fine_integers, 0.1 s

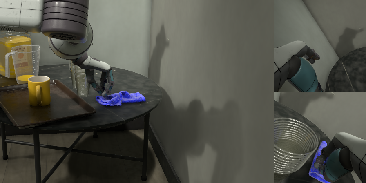R 837 -281 444, 12 -4 -99, 94 -32 13, 0, tips 18 58 148, 33 62 155, 4 64 155. L 790 100 855, 14 0 -99, -99 0 -14, 119, tips 21 14 152, 30 -130 154, 6 -130 154. Camera -138 -1476 1001, 66 67 -34, 72 -69 4
83665,-28106,44386,24695,17601,1153,0,1808,5838,14786,3277,6206,15459,408,6423,15506,78976,9971,85520,-21522,21465,-1533,11900,2139,1352,15194,2993,-12960,15360,582,-13011,15448

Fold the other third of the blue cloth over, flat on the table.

83907,-28460,44799,24098,18497,1162,323,1706,4345,15053,3538,7237,15715,305,7148,15614,78976,10000,85520,-21523,21463,-1534,11900,2135,1351,15194,2995,-12960,15360,582,-13011,15448
